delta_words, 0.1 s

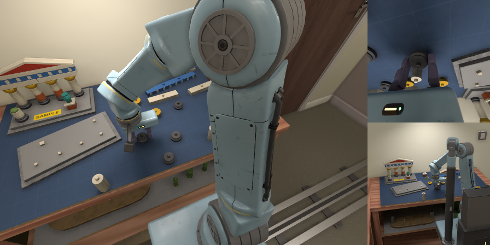R -155 467 343, 0 100 0, -92 0 -38, 38. Base. Camera 505, 0 75 66, 100 0 0

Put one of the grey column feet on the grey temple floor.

R left 29 up 24 near 10 close 13
